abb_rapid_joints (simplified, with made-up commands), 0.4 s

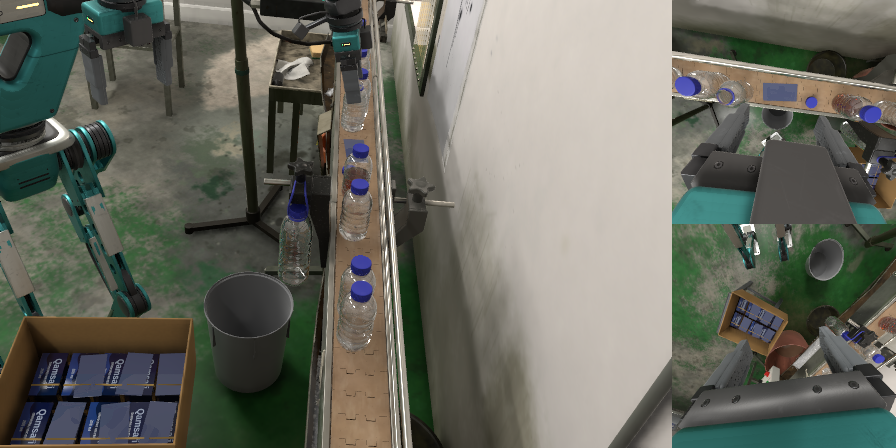R joints 120 1 -91 75 -61 96 -104, 404 67 1073, 0 0 -100, 0 100 0, 94. L joints 71 84 -59 94 78 -94 50, 423 535 943, 17 17 -97, 68 -73 -1, 94. Torso joints 121. Camera 1184 -328 1535, -51 57 -64, 69 72 10
T_ROB_R: MoveAbsJ [119.7,0.9,-91.5,75.2,-61.0,96.5,-104.4], v10, fine, tool0;
T_ROB_R: g_MoveTo 94.0;
T_ROB_L: MoveAbsJ [71.1,83.9,-58.9,93.7,77.6,-93.8,50.3], v10, fine, tool0;
T_ROB_L: g_MoveTo 94.0;
Set_torso [120.5];

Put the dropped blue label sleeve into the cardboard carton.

T_ROB_L: MoveAbsJ [67.9,84.2,-60.3,93.0,77.2,-89.0,50.1], v50, fine, tool0;
T_ROB_L: g_MoveTo 54.0;
